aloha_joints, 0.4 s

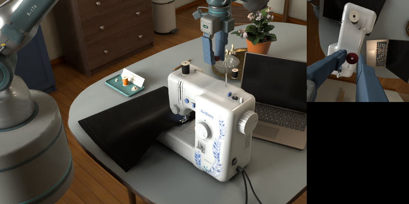R joints 36 42 73 2 64 59, 570 -388 1118, 3 1 -100, 99 -11 3, 31. Torso joints 286. Base. Camera -312 -979 1683, 58 59 -57, 68 -73 -7
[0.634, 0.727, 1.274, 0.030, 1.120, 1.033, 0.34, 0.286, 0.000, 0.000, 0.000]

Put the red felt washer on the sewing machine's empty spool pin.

[0.717, 0.819, 1.113, 0.023, 1.187, 0.955, 0.30, 0.286, 0.000, 0.000, 0.000]
